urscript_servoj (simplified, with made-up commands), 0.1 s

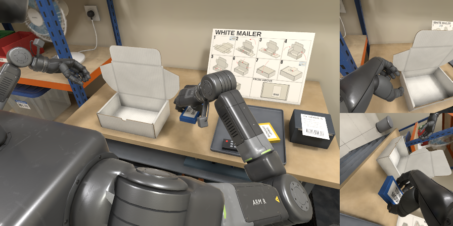R joints 44 39 -32 111 66 -75 -51, 500 -147 979, 50 -4 -86, 7 100 0, 52, tips 15 15 124, 21 82 126, 4 82 125, -12 76 122, -27 77 109. L joints 31 49 -2 101 77 -76 34, 510 303 1043, 4 -67 -74, -100 -6 0, 31, tips 15 -24 124, 21 -70 126, 4 -70 125, -13 -70 121, -28 -73 109. Torso joints 308. Base. Camera -103 -316 1470, 72 31 -62, 34 -94 -7
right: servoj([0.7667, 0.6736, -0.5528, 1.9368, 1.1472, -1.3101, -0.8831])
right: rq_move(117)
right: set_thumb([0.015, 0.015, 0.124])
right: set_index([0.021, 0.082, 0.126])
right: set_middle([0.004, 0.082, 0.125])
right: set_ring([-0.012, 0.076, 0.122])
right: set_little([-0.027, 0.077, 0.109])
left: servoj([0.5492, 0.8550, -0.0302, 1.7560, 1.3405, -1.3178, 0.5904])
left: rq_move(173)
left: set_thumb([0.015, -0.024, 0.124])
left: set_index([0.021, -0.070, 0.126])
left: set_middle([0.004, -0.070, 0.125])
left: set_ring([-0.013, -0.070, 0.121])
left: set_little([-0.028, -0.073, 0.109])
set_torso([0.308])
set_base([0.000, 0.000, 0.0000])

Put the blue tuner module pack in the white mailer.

right: servoj([0.8162, 0.5506, -0.6451, 1.9531, 1.0383, -1.3369, -0.7693])
right: rq_move(156)
right: set_thumb([0.016, 0.036, 0.120])
right: set_index([0.020, 0.068, 0.124])
right: set_middle([0.004, 0.074, 0.123])
right: set_ring([-0.013, 0.076, 0.122])
left: rq_move(174)
left: set_index([0.021, -0.069, 0.125])
